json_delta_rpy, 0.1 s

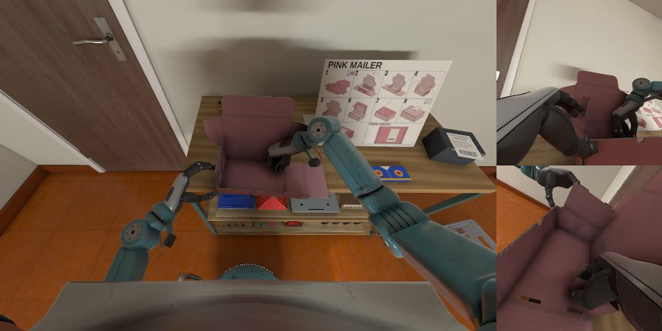R 495 -101 777, -14 0 -99, 39 92 -6, 0, tips 16 38 124, 20 51 124, 2 47 123. L 406 108 848, 42 -83 -38, -78 -11 -62, 60, tips 15 -10 124, 22 -85 125, 5 -84 126. Base. Head 0 56. Camera 158 0 1300, 56 0 -83, 0 -100 0

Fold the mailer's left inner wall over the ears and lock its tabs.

{"left": {"position": {"x": -0.5, "y": -2.6, "z": -0.9}, "rotation": {"roll": -0.8, "pitch": -1.9, "yaw": -0.1}, "index": {"index_x": -0.2, "index_y": 0.7, "index_z": 1.0}}}
